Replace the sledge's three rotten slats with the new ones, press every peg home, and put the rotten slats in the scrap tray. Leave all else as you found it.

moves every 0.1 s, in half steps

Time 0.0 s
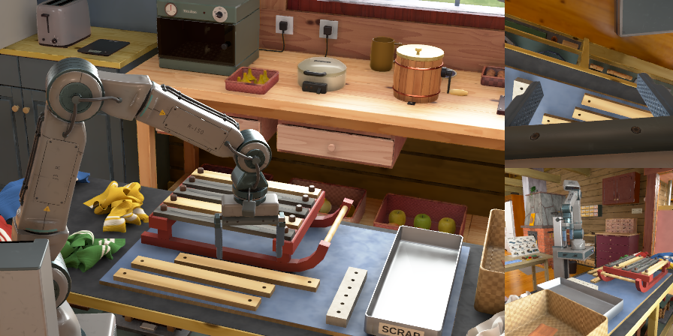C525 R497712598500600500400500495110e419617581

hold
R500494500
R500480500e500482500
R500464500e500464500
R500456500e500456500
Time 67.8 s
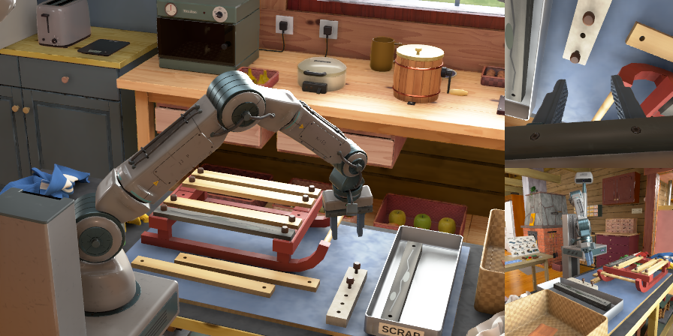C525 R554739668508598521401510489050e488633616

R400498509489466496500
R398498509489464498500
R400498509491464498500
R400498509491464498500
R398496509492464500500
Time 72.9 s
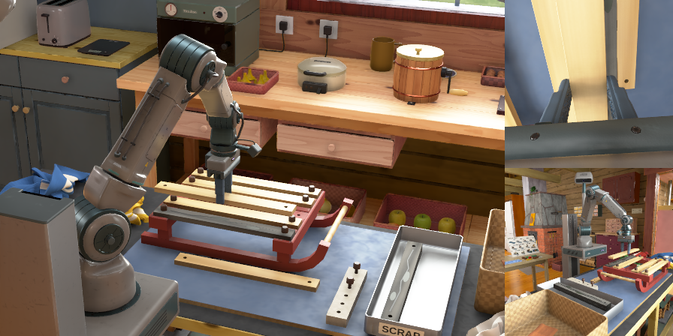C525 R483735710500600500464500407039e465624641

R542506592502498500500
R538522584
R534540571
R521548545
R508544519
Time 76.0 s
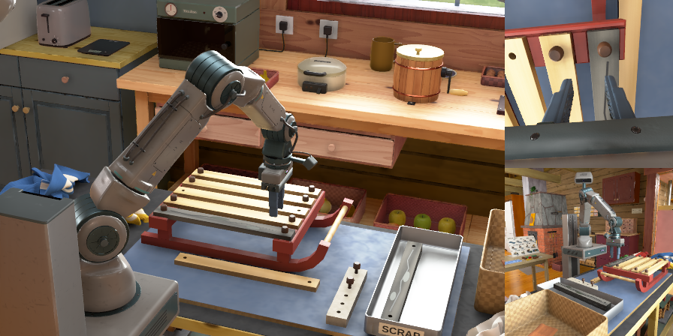C525 R516737692501600501465501406036e479629630

R527516458e520506476
R513516481498500500500
hold
hold
hold
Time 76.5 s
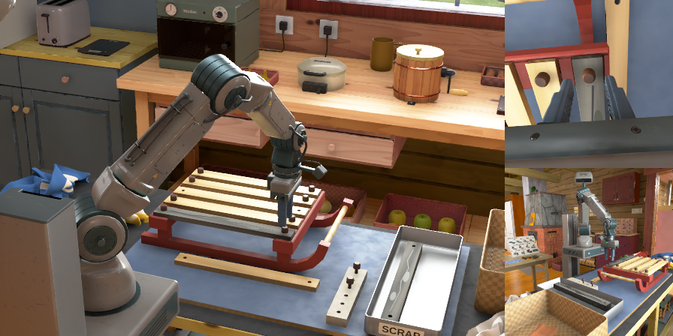C525 R520740687500600500465500406036e481629627

R500518500
R502536500
R502536500
R500522500
R500510500
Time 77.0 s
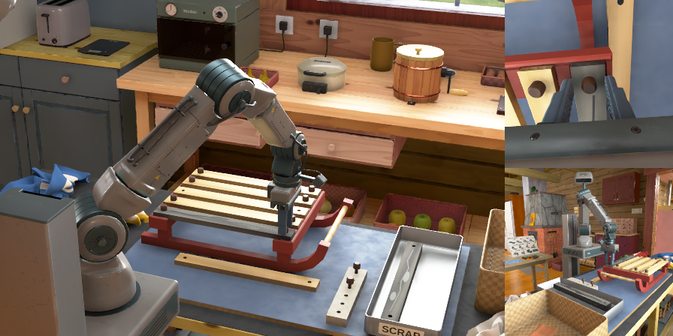C525 R520746687500600500465500406036e484632629

hold
R500500500
R500500500500500500464
hold
R500500500
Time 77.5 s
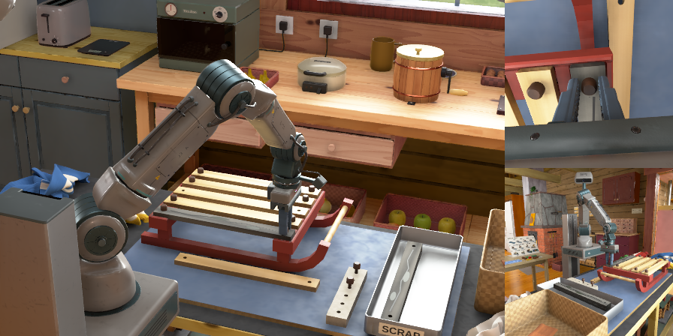C525 R520747687500600500465500406017e484633629

hold
hold
hold
R500488500
R500474500
R500448500
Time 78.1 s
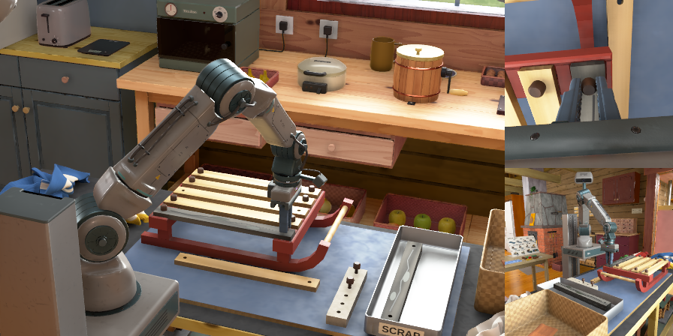C525 R520744687500600499465499406016e484632629

R500426502
R505416517502506500500
R513428536500512500500
R525460567498522500500
R533492587500530500500
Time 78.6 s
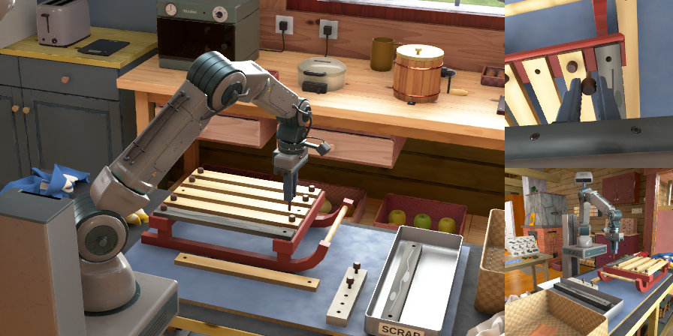C525 R524727697500600500454500411016e479629630

R537510599500534500500
R536514593500532500500
R525522569500524500500
R514528540502514500500
R507518515502506498500
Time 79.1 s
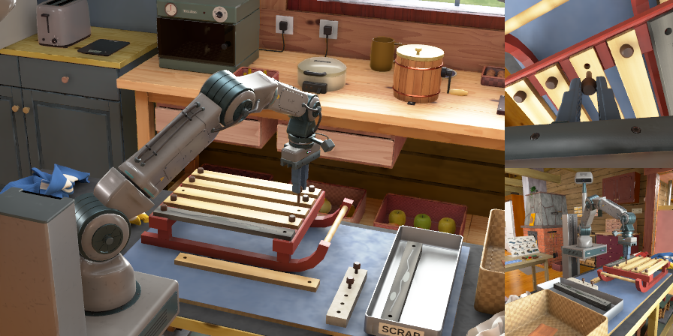C525 R531733716500600500436500423016e484644647

hold
R500500500500500500500
hold
hold
R500516500
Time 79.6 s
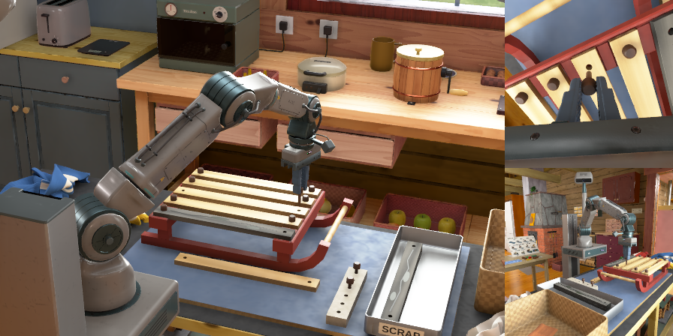C525 R531733716500600500435500424016e484645647

R500532500
R500540500
R500540500
R500536498
R500530500500492500500
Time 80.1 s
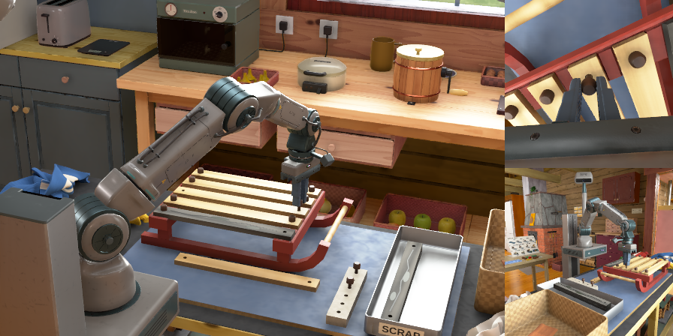C525 R531743716500600500436500423016e486649649

R500522500500456500500
R500514500500420500500
R500518500500424500500
R500522500500446500500
R500526500500458500500
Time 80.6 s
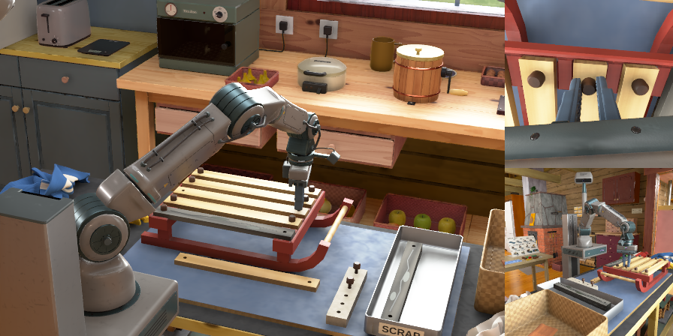C525 R531745716501600500485500401016e489651647

R500526500500464500500
R500522500500478502500
hold
hold
R500504500
R500498500
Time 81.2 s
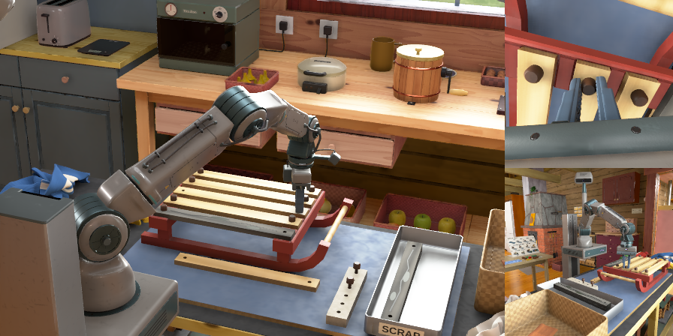C525 R531747716500600501498501400016e491653646

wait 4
R500496498
hold
hold
R500496500498500500520
hold
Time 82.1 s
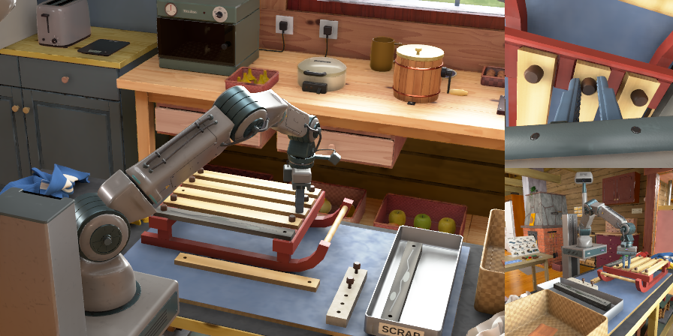C525 R531746716500600500498500400033e491653646

hold
R500498498
R498486498
R490460500
R464448501502504500500
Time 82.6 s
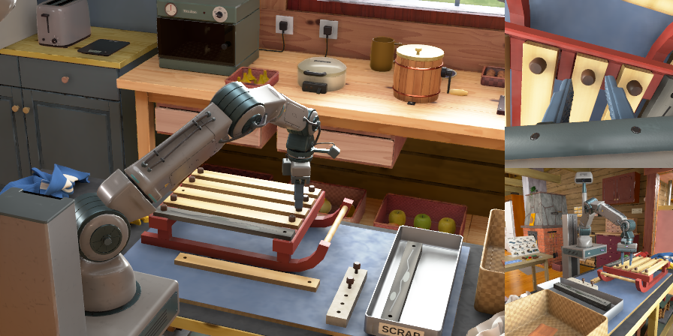C525 R530741716500600500498500400036e489650646

R427458501500508500500
R399476503500510500500e459442489
R389490503500512500500e456448494
R388498501500512500500e455452500
R390500500498512500500
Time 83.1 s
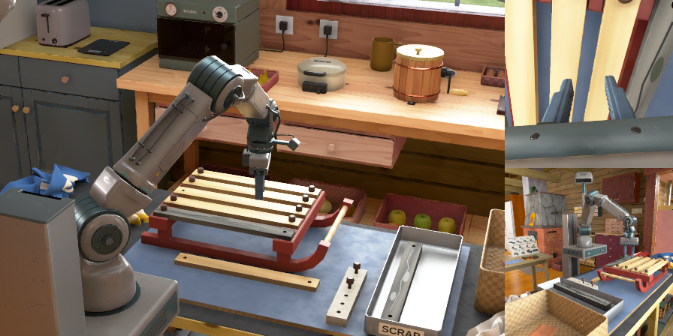C525 R502736716501600500488501401036e478635643

R388500501498512500500
R388500501500512500500
R390500500500512502500
R390500500500512502500
R390500500500512500500
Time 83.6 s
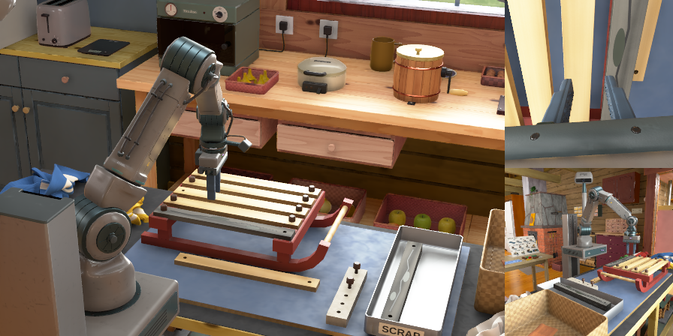C525 R472736716501600500476501403036e464626646

R390498500500512500500
R390500500498512502500
R391500502498512502500
R407506501500510500500
R437518500500506500500
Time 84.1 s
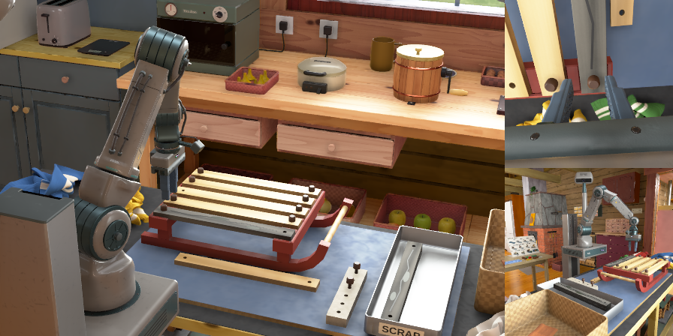C525 R444737716501600500466500406036e451621650

R467520500500504500500
hold
hold
hold
R500520500
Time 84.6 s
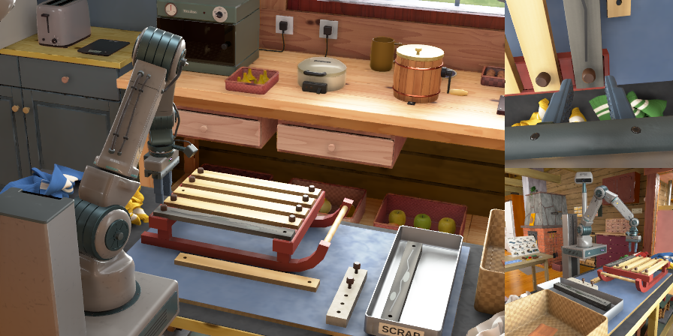C525 R442740716501600500465501406036e449621652

R500540500
R500536500
R500522500
hold
R500504500
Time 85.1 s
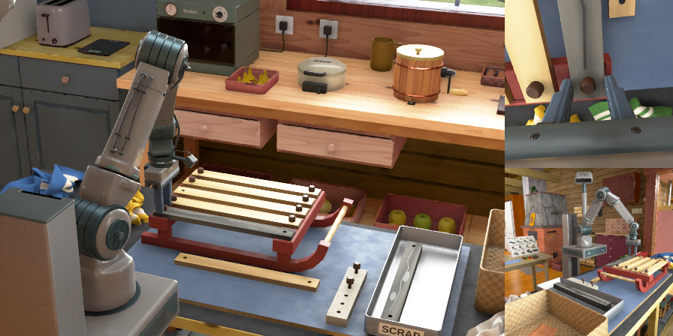C525 R441747716501600500465500406036e450625656

hold
R500500500500500502464
hold
hold
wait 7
R500490500
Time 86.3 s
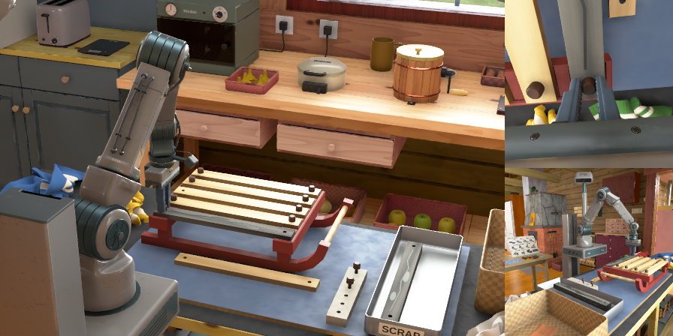C525 R441747716500600500465500406016e450625656

R500474500
R502448500
R503428504
R505418517502506500500
R513430534500512500500
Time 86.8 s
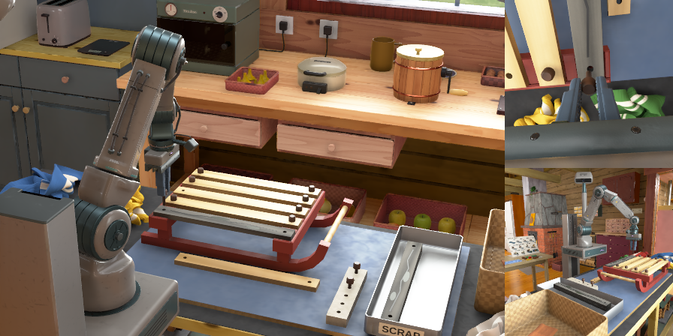C525 R442733718500600501464501407016e448620649

R526460564498522500500
R535490587498530500500
R537508599500534500500
R534514595500532498500
R525522569502524498500
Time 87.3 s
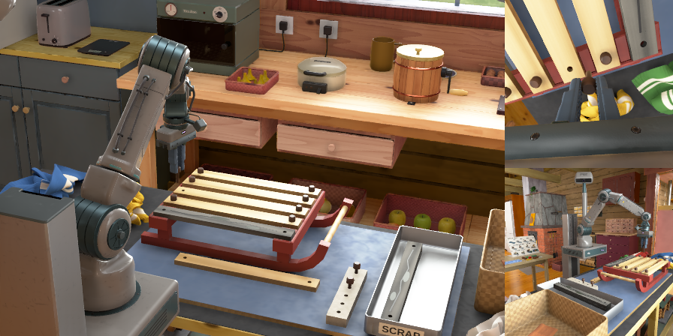C525 R450729740500600499441499420016e450630662

R514528540502514500500
R505518517502506500500
R505506505
R502500500
hold
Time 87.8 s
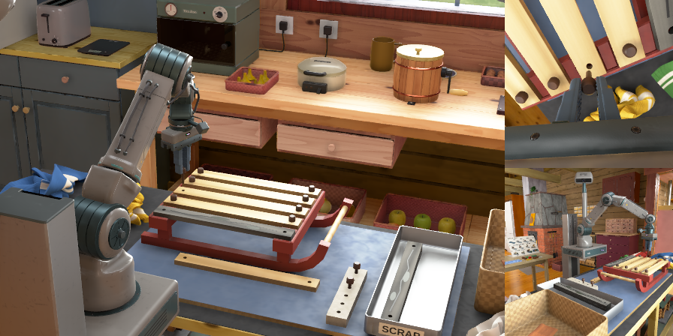C525 R452733745500600500435501424016e451635667

hold
hold
R500516498
R500534498
R500542500
R500540500e510520512
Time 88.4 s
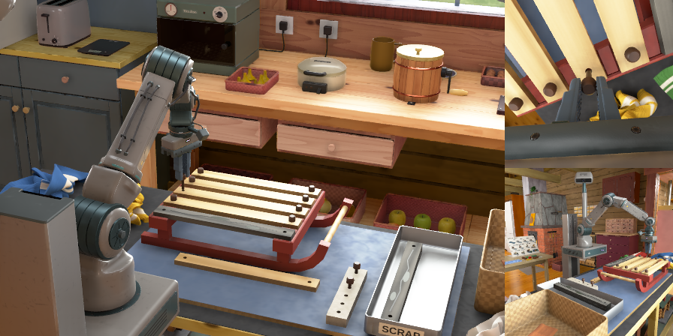C525 R452739745500600500436500424016e451637668

R500536498
R500530500500494500500
R500522500500456500500
R498514500500418500500
R500518498498424500500
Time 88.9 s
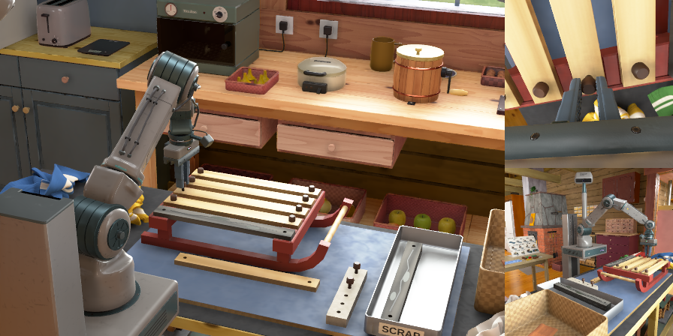C525 R452744745501600501462501408016e455641669

R500524498498446500500
R500528498498458500500
R500526498500464500500
R500520498500478502500
hold
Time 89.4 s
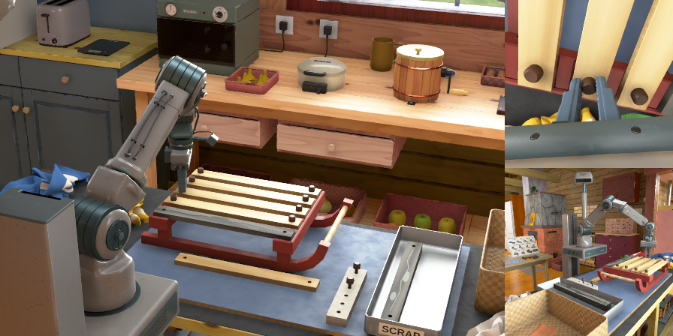C525 R452747745500600501498501400016e459643669

hold
R500514500498516500500
R500514500498536500500
R498514498498566500500
R498512498498586500500
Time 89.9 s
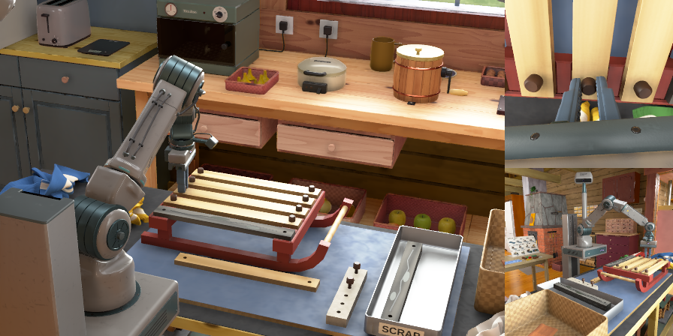C525 R452747745500600501472501404017e456643670

R498510498498560500500
R500510498498524500500
hold
hold
R498504498
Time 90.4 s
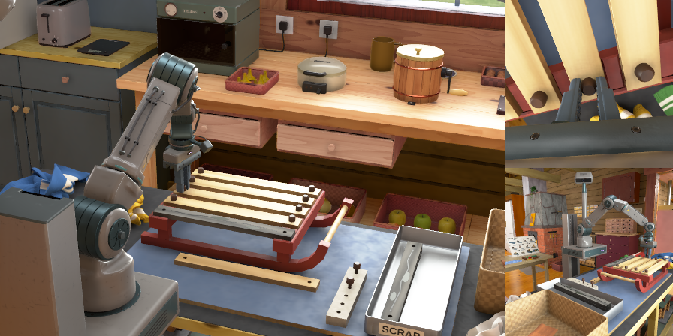C525 R452747745500600501447501415016e454642671

R498498498
hold
hold
R498498500500500500519
hold
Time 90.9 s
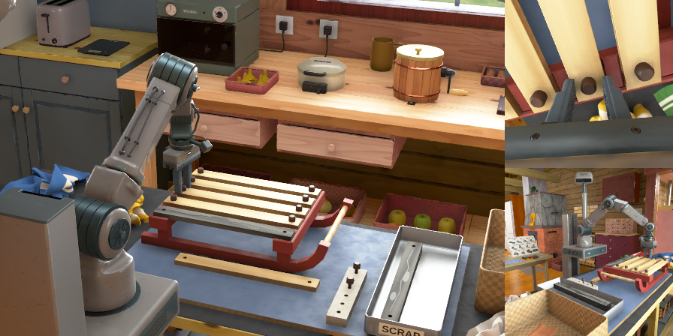C525 R452747745500600501447501415035e453642671

R500498498
hold
R505484495
R508460490500498502500
R521450470501496506500
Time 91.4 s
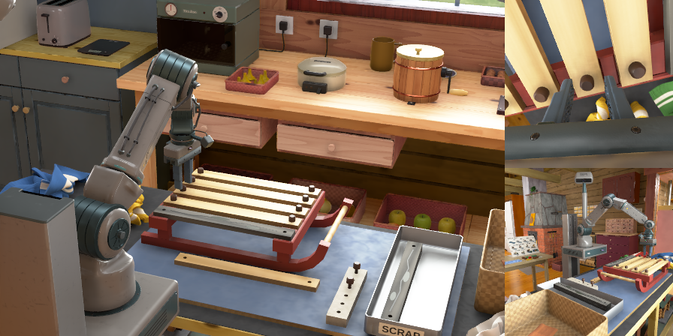C525 R453741743499600501448500414035e454639668

R538460440504492511500
R552478419507490517500
R557494412508488519500
R556502410507488517516
R556504410507488517500
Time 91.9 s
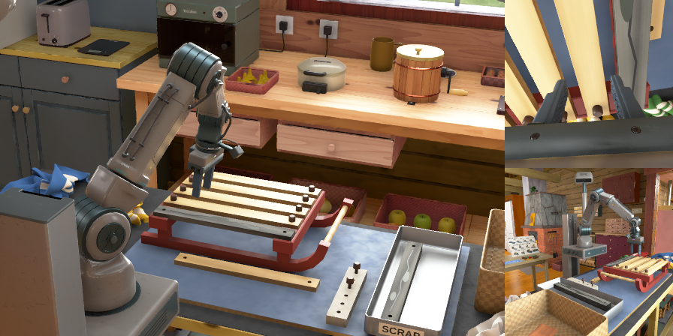C525 R467738721484599506457499410051e467630649

R556504410509488517500
R556504410509488517500e561502411
R547510426507490515500
R533520449504494509500
R516522475503498506500
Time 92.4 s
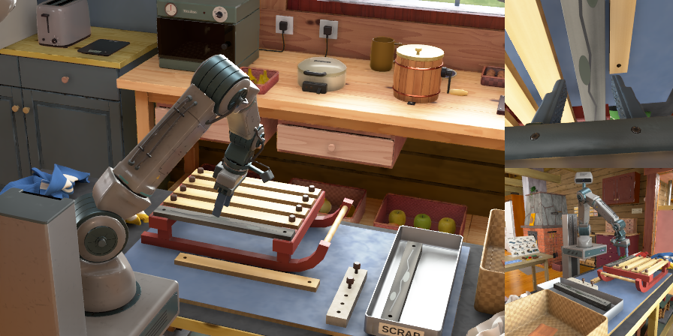C525 R480741702472595511465500406051e481630629

R504510491
hold
hold
hold
R502518500
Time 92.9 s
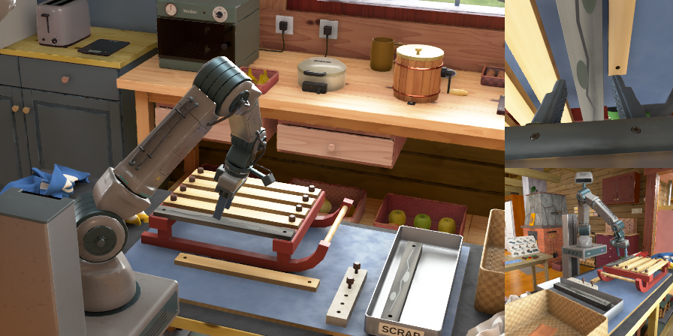C525 R480742702471595511465500406051e482631628

R504534499
R502536502
R500526500
R498514500
R500506500
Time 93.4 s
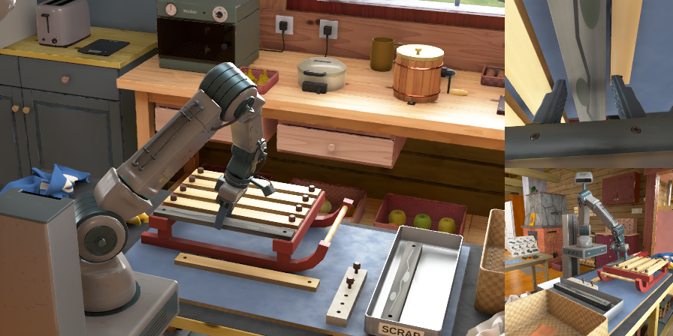C525 R480749702471595511465500406051e485635631

hold
hold
R500500500500498500460
R500500500500498500460
R500500500500500500461
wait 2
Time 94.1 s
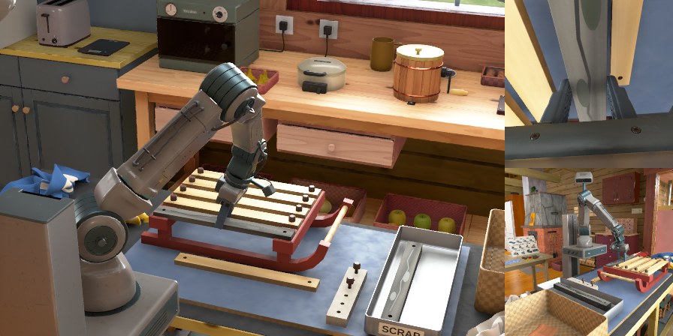C525 R480749702471595511465500406039e485635631

hold
R500490500
R500478500
R504460499498502498500
R515446495498506498500
R542448486498516498500
